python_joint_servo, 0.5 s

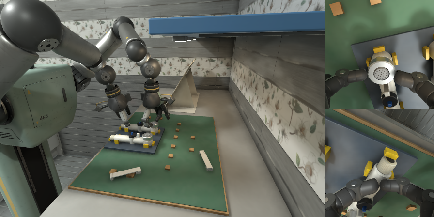R joints 128 0 -97 116 -66 14 90, 385 110 49, 24 14 -96, -50 87 0, 0, tips 0 -11 128, 23 98 133, 0 7 128, -23 96 135. L joints 137 19 -126 106 -62 36 -116, 506 112 61, 1 2 -100, -31 -95 -2, 35, tips 0 28 129, 23 -84 143, 0 -24 131, -23 -80 145. Torso joints 552. Base. Camera 684 -533 397, -20 91 -37, 98 20 -2
right.servo_j([2.227, 0.004, -1.699, 2.032, -1.144, 0.246, 1.576])
right.gripper.move(0.000)
right.move_thumb(0.000, -0.011, 0.128)
right.move_index(0.023, 0.098, 0.133)
right.move_middle(0.000, 0.007, 0.128)
right.move_ring(-0.023, 0.096, 0.135)
left.servo_j([2.388, 0.333, -2.206, 1.852, -1.075, 0.628, -2.031])
left.gripper.move(0.035)
left.move_thumb(0.000, 0.028, 0.129)
left.move_index(0.023, -0.084, 0.143)
left.move_middle(0.000, -0.024, 0.131)
left.move_ring(-0.023, -0.080, 0.145)
torso.move(0.552)
base.move(0.000, 0.000, 0.000)

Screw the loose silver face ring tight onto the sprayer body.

right.servo_j([2.224, 0.001, -1.702, 2.031, -1.143, 0.243, 1.576])
right.gripper.move(0.002)
right.move_thumb(0.000, -0.010, 0.128)
right.move_index(0.023, 0.101, 0.131)
right.move_middle(0.000, 0.009, 0.130)
right.move_ring(-0.023, 0.100, 0.132)
left.servo_j([2.298, 0.365, -2.092, 1.811, -1.219, 0.605, -1.124])
left.gripper.move(0.037)
left.move_index(0.023, -0.093, 0.137)
left.move_middle(0.000, -0.026, 0.131)
left.move_ring(-0.023, -0.091, 0.138)
